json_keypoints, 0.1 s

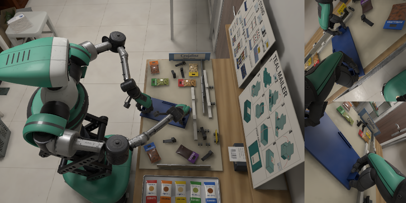R 599 67 845, 19 -4 -98, 13 99 -2, 19, tips 11 18 125, 22 51 121, 6 53 122, -10 43 56, -22 41 51. L 380 107 851, -24 5 -97, -96 11 25, 11, tips 8 -33 123, 20 -47 119, 3 -72 128, -16 -65 124, -28 -58 109. Base. Camera 575 -680 2079, -10 57 -82, 100 6 -7
{"right": {"points": [575.9, 72.2, 962.2, 596.5, 47.5, 844.9, 601.6, 86.3, 844.2], "thumb": [10.6, 18.1, 125.0], "index": [22.0, 51.2, 121.0], "middle": [6.1, 53.4, 122.2], "ring": [-10.3, 43.0, 55.6], "little": [-21.8, 41.4, 50.6]}, "left": {"points": [408.8, 101.0, 966.9, 364.6, 108.4, 854.5, 394.7, 105.0, 846.8], "thumb": [8.4, -33.2, 122.8], "index": [20.0, -46.8, 119.1], "middle": [3.4, -72.1, 128.1], "ring": [-15.6, -65.1, 124.1], "little": [-27.9, -57.9, 109.3]}, "base": [0.0, 0.0, 0.000]}

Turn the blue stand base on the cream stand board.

{"right": {"points": [579.8, 87.0, 962.7, 603.6, 73.9, 845.2, 604.3, 98.3, 845.2], "thumb": [17.9, 60.9, 110.7], "index": [21.4, 48.6, 119.8], "middle": [5.5, 46.0, 117.9], "ring": [-10.6, 42.5, 55.9], "little": [-21.3, 41.3, 50.7]}, "left": {"points": [410.1, 85.7, 964.2, 369.4, 87.5, 851.0, 388.7, 87.0, 845.8], "thumb": [17.7, -61.2, 110.8], "index": [19.8, -48.0, 119.3], "middle": [4.5, -50.5, 120.7], "ring": [-12.4, -55.8, 121.7]}, "base": [-0.3, 0.0, 0.000]}
